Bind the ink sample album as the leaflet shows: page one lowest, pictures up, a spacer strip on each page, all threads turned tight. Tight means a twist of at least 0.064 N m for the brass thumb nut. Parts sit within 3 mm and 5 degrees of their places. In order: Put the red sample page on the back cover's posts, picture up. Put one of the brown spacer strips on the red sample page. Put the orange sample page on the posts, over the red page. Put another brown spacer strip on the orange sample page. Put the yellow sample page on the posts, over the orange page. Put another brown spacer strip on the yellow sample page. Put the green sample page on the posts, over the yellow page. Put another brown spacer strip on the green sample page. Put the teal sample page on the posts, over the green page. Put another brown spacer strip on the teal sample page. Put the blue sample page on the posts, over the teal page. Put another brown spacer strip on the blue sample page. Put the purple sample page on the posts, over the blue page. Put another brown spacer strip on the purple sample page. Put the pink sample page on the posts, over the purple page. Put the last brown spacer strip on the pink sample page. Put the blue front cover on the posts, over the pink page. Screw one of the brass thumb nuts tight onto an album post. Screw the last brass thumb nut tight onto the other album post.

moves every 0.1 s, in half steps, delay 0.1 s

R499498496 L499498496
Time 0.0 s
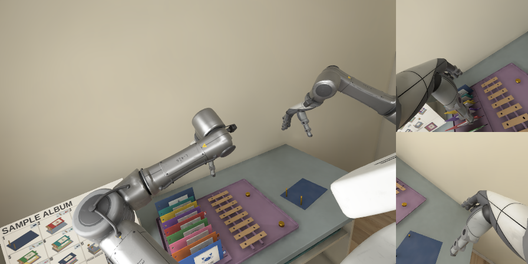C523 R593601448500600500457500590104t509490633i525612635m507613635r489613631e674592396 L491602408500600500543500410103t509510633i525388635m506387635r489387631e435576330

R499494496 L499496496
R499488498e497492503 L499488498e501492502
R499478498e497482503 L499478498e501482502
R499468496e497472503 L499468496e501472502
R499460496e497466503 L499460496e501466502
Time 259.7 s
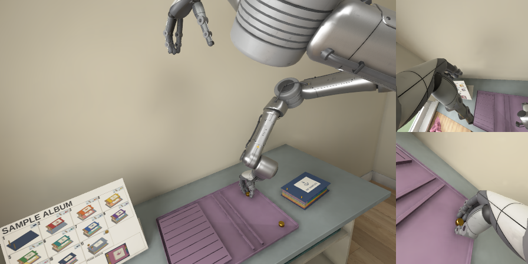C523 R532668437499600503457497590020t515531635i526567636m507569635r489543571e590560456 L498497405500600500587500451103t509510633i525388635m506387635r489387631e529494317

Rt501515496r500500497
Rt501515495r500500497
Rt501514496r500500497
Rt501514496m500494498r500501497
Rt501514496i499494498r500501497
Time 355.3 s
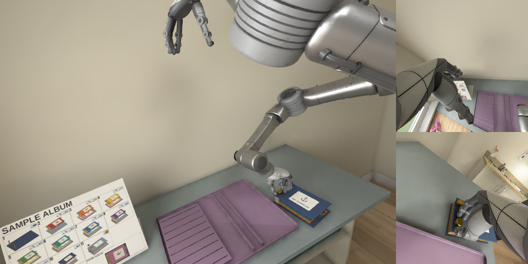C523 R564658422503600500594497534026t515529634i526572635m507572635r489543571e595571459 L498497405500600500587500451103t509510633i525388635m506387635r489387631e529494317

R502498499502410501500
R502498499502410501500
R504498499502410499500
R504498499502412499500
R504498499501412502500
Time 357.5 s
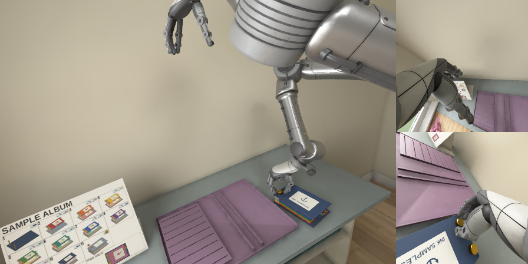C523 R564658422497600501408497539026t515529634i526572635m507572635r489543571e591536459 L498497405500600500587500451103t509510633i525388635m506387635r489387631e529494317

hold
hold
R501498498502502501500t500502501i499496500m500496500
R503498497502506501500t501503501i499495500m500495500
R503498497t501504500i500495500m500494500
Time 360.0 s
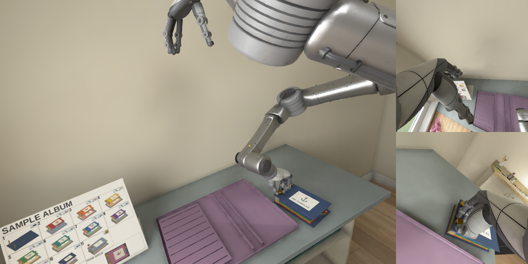C523 R564658422504600502594496534013t516536634i526566635m506565635r488547560e594570457 L497497405500600500587500451103t509510633i525388635m506387635r489387631e528494317

R502498501499588502500t500517494
R502498501499586502500t500517494
R502498501499584502500t499517494
R502498501499582502500t499517494e549518540
R502498499499580502500t499517494
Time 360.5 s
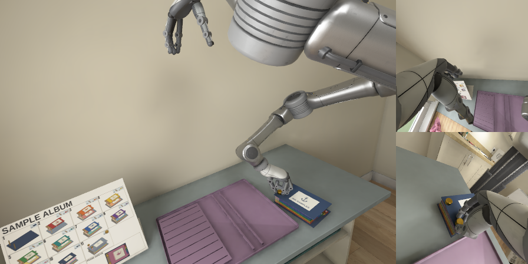C523 R564658422503600499590497456013t516536634i526566635m506565635r488547560e604578465 L498497405500600500587500451103t509510633i525388635m506387635r489387631e528494317

R502498499499580502500t499517494
R504498499499578502500t499517494
R504496499499576502500t499517494
R504496499499574502500t499517494
R504498499499572502500t499517494
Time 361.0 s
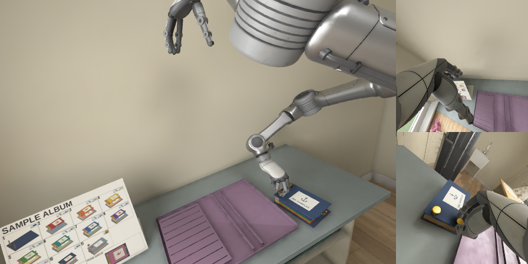C523 R564658422502600497538497407013t516535634i526566635m506565635r488547560e621581476 L498497405500600500587500451103t509510633i525388635m506387635r489387631e529494317

R503498497501570502500t499517494
R503498497501566502500t499517494
R503498497499562504500t499517494
R503498497499558504500t499517494
R503498495501552502500t498517494
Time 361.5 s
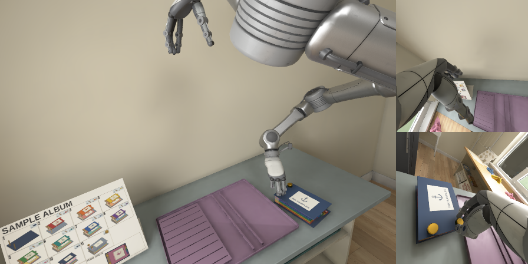C523 R564658422500600497477497403013t516535634i526565635m506565635r488547560e637582484 L498497405500600500587500451103t509510633i525388635m506387635r489387631e529494317

R503498495501546502500t498517494
R503498495501540502500t498517494m500494498
R501498496501532502500t498517494
R501498498501524502500t498518494
Rt498518494
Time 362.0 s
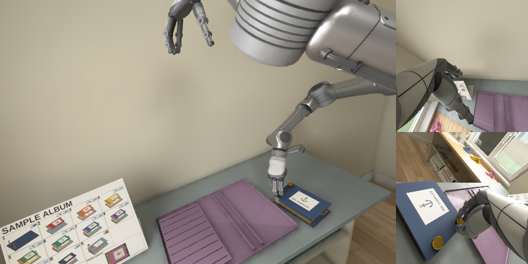C523 R564658422498600497442497418013t516535634i526565635m507565635r488547560e644578487 L498497405500600500587500451103t509510633i525388635m506387635r489387631e529494317

Rt498514495i498492497m500495498
R501498498500500500500t497512497i499494498m500496499
Rt497512496
Rt497512496
Rt498509498i499495499m500497499
R501498496500498500500t499503499i499498499m500499499
R501498496502494499500t500499500i499500500m500501500
R501498496502486499500i500501500
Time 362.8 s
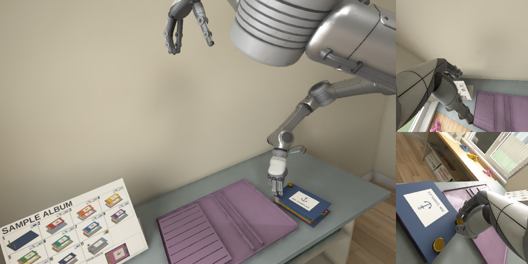C523 R564658422498600497441496420015t516534634i526566635m507565635r488547560e644577488 L498497405500600500587500451103t509510633i525388635m506387635r489387631e529494317

R501498498500478500500i500501500m500501500
R501498498500468500500t500499500i500501500m500501500
R501498498500460500500t500498500i500503500m500503500
R501498498500454500500t499496500i500504500m500505500
R499498496500448500500t500498500i500503500m500504500r500499501
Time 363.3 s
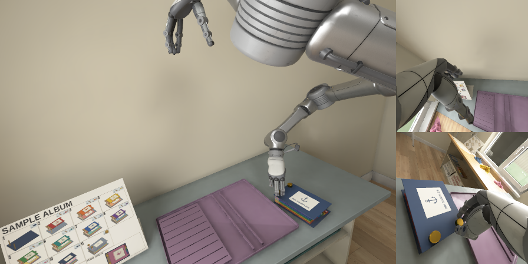C523 R564658422498600497465497407021t515531634i526569635m507569635r488547560e642580486 L498497405500600500587500451103t509510633i525388635m506387635r489387631e529494317

R499498498502444499500t500499500r500498505
R499498498501440498500i500501500m500501500r501497507
R499498498501434498500r501498507
R499498498502430499500r500499506
R499498498502428499500
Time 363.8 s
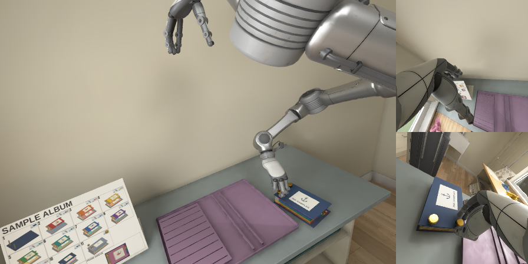C523 R564658422500600496520496402026t515530634i526572635m507572635r489544568e630582481 L498497405500600500587500451103t509510633i525388635m506387635r489387631e529494317

R499498498501426498500r500500502
R499498498501424498500
R499498496504422499500
R501498496504420499500
R501498498504420499500
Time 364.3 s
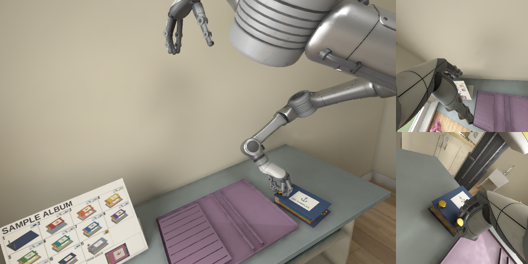C523 R564658422502600497578496438026t515530634i526572635m507572635r489544571e612580471 L498497405500600500587500451103t509510633i525388635m506387635r489387631e529494317

R501498498502418499500
R501498498502416499500
R499498498504414501500
R500498500504412501500
R502498499502410499500
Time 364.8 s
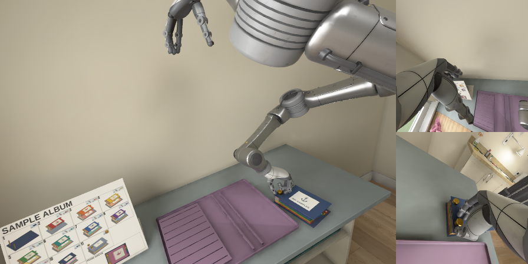C523 R564658422503600500599497510026t515530634i526572635m507572635r489544571e598574461 L498497405500600500587500451103t509510633i525388635m506387635r489387631e529494317

R501498498502410499500
R501500498502410501500
R502498499502410501500
R504498499502410501500
R504498499502410499500
